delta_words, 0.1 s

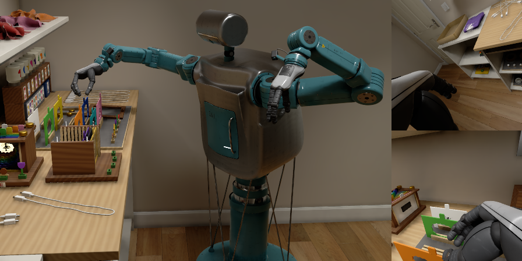R -435 464 1996, 3 71 -71, -100 0 -5, 15, tips 15 32 125, 24 61 125, 7 62 125. L 239 392 1434, 0 100 0, 52 0 85, 96, tips 15 12 123, 21 -106 124, 4 -106 125. Base. Camera 638, 0 30 96, 100 -1 0

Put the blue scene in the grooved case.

R left 10 down 4 away 47 tipaway 0 close 1t500500500i500500500m500501500 L right 0 tipaway 0
